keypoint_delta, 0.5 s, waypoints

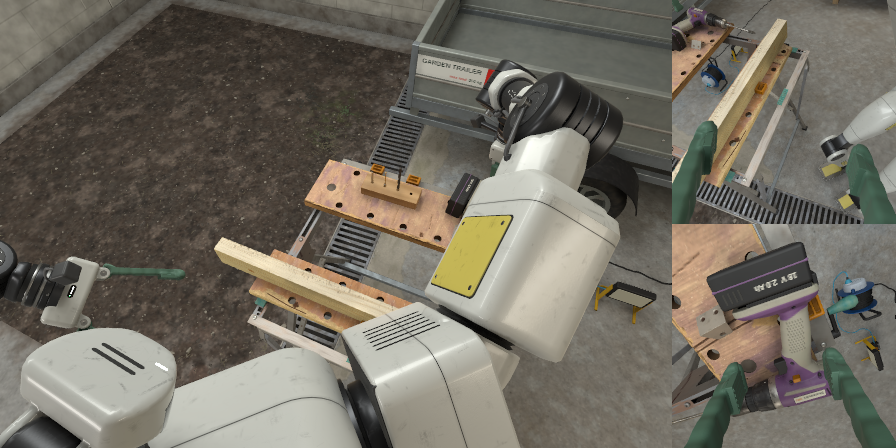R 373 806 636, 12 99 -6, 66 -3 75, 75. L -326 621 238, 76 65 -2, -17 18 -97, 124. Camera 948, -5 83 55, 100 6 0

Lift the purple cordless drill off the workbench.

R508511509504501500505499499 L500500500500500499500500499
